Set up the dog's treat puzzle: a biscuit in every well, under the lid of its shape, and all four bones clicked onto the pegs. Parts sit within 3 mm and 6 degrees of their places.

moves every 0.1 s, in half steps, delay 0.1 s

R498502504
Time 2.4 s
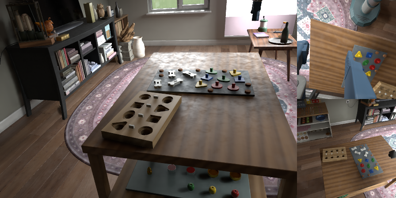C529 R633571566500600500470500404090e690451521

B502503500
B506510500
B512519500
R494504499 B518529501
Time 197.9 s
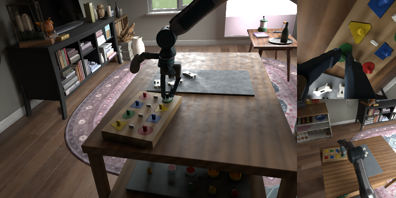C529 R508625472493600501401493508015e591508454

R502498503500504500500
R501500506500506500500
R501504506
R501506502500502500500
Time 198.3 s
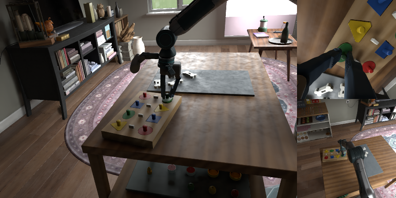C529 R508625473493600501401493511015e591508454

R503508501
R503512501
hold
hold
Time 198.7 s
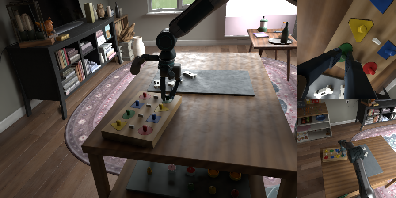C529 R508627473493600501401493512015e590509455

hold
R502500499500500500517
hold
hold
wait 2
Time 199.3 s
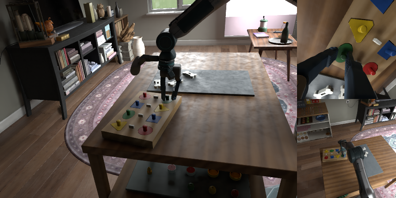C529 R508628473493600501401493512032e590510455

hold
R501484502
R499464503
R495450519501500502500
R490448549504498502500
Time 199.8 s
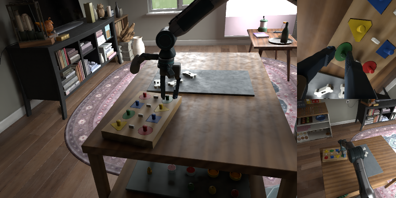C529 R507625474493600501401493512032e591508454

R485460578507496503500
R482480596508496502500
R482496603509496504500
R481498606509494504500
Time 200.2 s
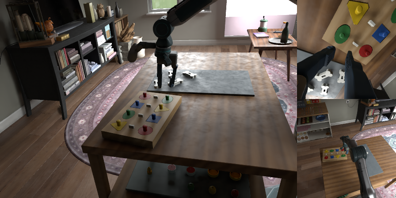C529 R504617488491600505401491509032e592509460

R481496606510494505500
R482498603510496505500
R484500595509496504500
R486502584508496505500
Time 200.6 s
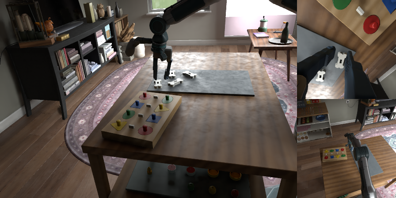C529 R500617510489599510401488505032e590518469

R490508563
R494516539
R497520518
R499512506
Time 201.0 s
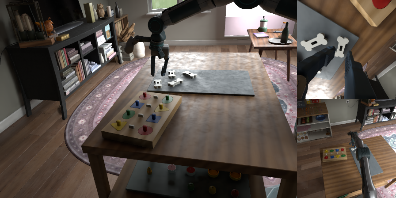C529 R497620524487598513401486502032e588526476

R502504499
hold
hold
hold
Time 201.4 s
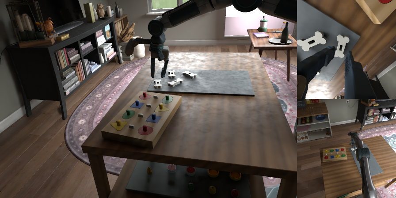C529 R497622525486598513401486503032e588528477

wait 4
R502496496
hold
hold
hold
R502514496502500499500
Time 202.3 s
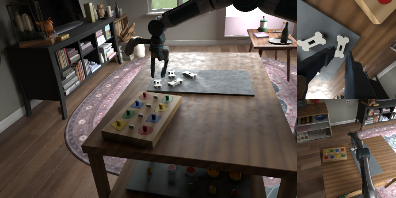C529 R497622525486598513401486503032e588528476

R504532495
R503542493
R502538496
R503528498
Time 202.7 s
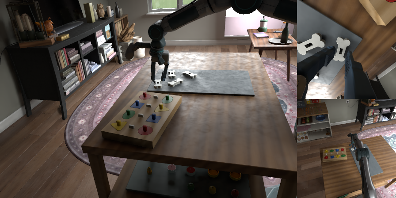C529 R497628524487598514401487502032e587530476

R503516498
R502506499
hold
hold
